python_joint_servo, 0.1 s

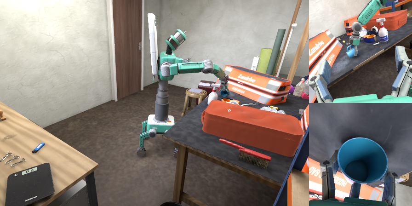R joints 101 3 48 60 -56 -34 -15, 690 -15 1, 32 32 -89, -84 53 -12, 71. L joints 125 99 45 139 -16 -18 89, 385 265 215, 50 -86 -7, -86 -50 -8, 116. Torso joints 222. Base. Camera -35 -1927 685, -2 91 -41, 100 4 4
right.servo_j([1.757, 0.046, 0.834, 1.049, -0.983, -0.598, -0.264])
right.gripper.move(0.071)
left.servo_j([2.177, 1.729, 0.793, 2.425, -0.276, -0.308, 1.547])
left.gripper.move(0.116)
torso.move(0.222)
base.move(0.000, 0.000, 0.000)

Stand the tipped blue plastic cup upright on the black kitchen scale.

right.servo_j([1.789, 0.056, 0.837, 1.071, -0.974, -0.614, -0.261])
right.gripper.move(0.064)
left.servo_j([2.176, 1.731, 0.796, 2.427, -0.278, -0.308, 1.549])
